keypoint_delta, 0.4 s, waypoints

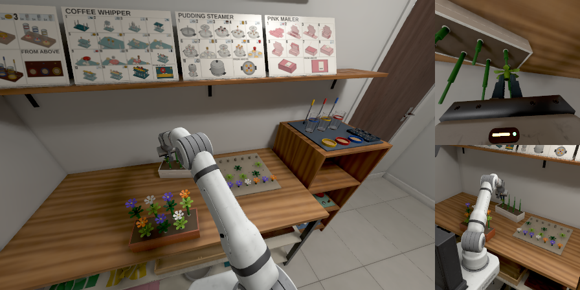R -324 593 741, -26 87 43, -85 -1 -52, 12. Base. Camera 765, 0 56 83, 100 0 0

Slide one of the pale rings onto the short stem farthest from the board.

R500511500490501494510501506 B500500500
